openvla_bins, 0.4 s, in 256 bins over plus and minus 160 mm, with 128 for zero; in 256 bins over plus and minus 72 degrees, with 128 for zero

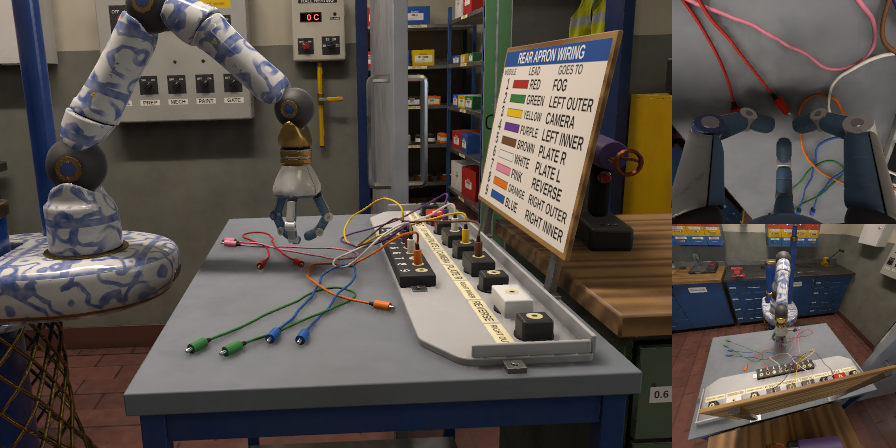R -72 33 1213, 2 97 23, 77 13 -63, 23, tips 0 -20 132, 17 9 132, -17 10 132. Base. Camera 1203, -3 -97 -22

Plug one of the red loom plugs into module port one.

119 153 152 128 126 126 42 128 128 128 128 128 128 128 128 128 128 128 128
